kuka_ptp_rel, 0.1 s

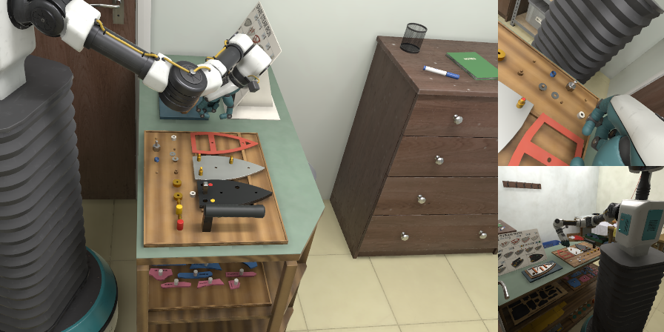R joints 7 64 82 97 -110 -114, 294 -509 105, 0 1 -100, -40 92 1, 17, tips 17 25 107, 17 69 108, 6 44 74, -10 40 66, -22 39 60. Torso joints 406. Base. Camera -1000 -847 979, 78 13 -61, 26 -96 13

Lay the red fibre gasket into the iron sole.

PTP_REL {A1 0.91, A2 -3.08, A3 -2.49, A4 -4.11, A5 0.01, A6 -2.41}
GRIP(16.9)
